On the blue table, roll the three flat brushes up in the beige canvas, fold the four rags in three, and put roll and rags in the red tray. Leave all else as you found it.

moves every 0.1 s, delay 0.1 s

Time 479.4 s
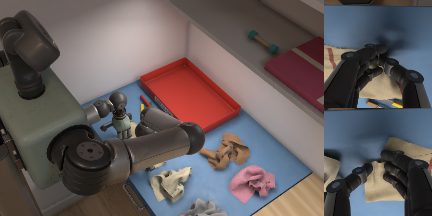C547 R487828479499600502439498579016t500483645i523512647m500518647r477514647e524717426 L460828516502600496449504586000t500510645i523505643m500494648r477503644e385774466

R499504499t500505500i500495500r500495500
R499503499t500505500i500495500r500494500
R499503500i500495500r500495500
Rt500504500i500495500r500495500
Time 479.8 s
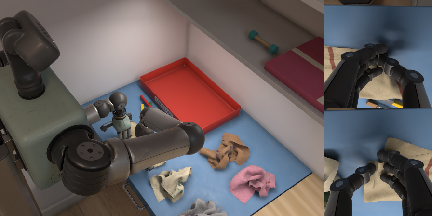C547 R487828479499600502439498579010t500489645i523506647m500517646r477508647e524717427 L460828516502600496449504586000t500510645i523505643m500494648r477503644e385774466

R499503500t500504500i500494500m500501500r500495500
Rt500504500r500495500
Rr500495500
R500503499t500503501r500499501
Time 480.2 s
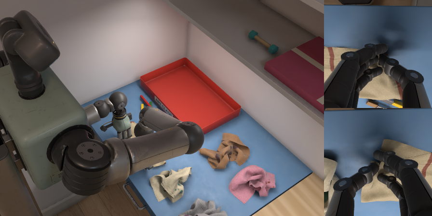C547 R487829480499600502439497579006t500493644i523501647m500517646r477503646e524718427 L460828516502600496449504586000t500510645i523505643m500494648r477503644e385774466

Rt500503501r500501501
Rt500504500r500502500
Rt500501499i500499499m500499500r500498500
Rt500504498i500497499m500497500r500496499
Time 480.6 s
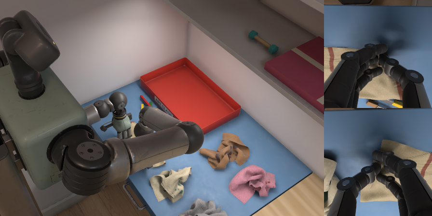C547 R487829480499600502439498579002t500498644i523500647m500517646r477503646e523718427 L460828516502600496449504586000t500510645i523505643m500494648r477503644e385774466

Rt500504497i500496498m500496499r500495499
hold
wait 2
Rt500505498i500498499m500496499r500496499
Rt500508496i500497498m500494499r500495498
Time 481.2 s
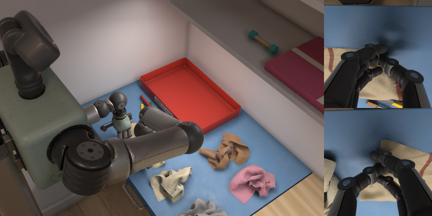C547 R486829480499600502439497579000t500501642i523496645m500515646r477499645e523718427 L460828516502600496449504586000t500510645i523505643m500494648r477503644e385774466

Ri500497498
Rr500496498
Rm500494498
Rm500493498
